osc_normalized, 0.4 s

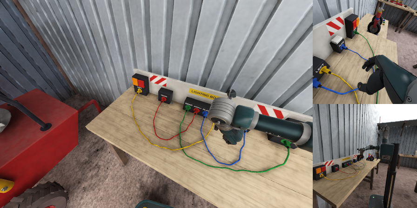R 470 -228 155, 39 6 -92, -27 -95 -18, 44, tips 15 17 124, 24 76 125, 6 76 125, -10 40 66, -21 39 59. Base. Camera 132 15 622, 68 16 -71, 22 -97 0

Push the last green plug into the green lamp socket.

[0.013, 0.153, 0.015, 0.028, -0.024, 0.013, 0.08, 0.000, 0.000, 0.000, 0.000, 0.000, 0.000, 0.000, 0.000, 0.000, 0.000, 0.000, 0.000, 0.000, 0.000, 0.000, 0.000, 0.000, 0.000]
